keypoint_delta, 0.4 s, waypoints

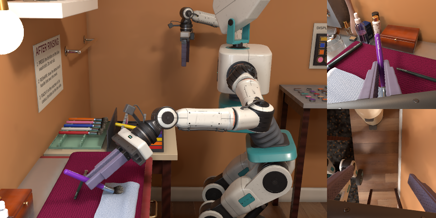R 122 366 2138, 0 100 0, 17 0 99, 128. L -184 469 922, -73 54 -42, -50 0 87, 13. Base. Camera 580, 0 28 96, 100 -1 0

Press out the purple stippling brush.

L500500500506500489494500511 B500500500
